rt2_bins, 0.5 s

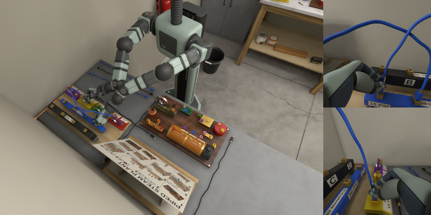R 689 -203 91, 78 -11 -62, -13 -99 1, 0, tips 13 31 106, 14 45 106, 5 36 62, -9 34 55. L 754 -13 132, 49 -62 -62, -79 -61 -2, 0, tips 13 -29 105, 14 -44 106, 5 -36 62, -9 -34 55. Base. Camera 788 599 994, -35 -38 -86, -68 73 -5

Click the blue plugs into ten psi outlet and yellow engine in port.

0 129 128 118 128 128 128 253 129 137 124 130 120 124 128 128 125 128 127 125 128 128 117 128 128 128 255 130 118 123 130 138 123 128 128 125 128 129 125 128 128 128
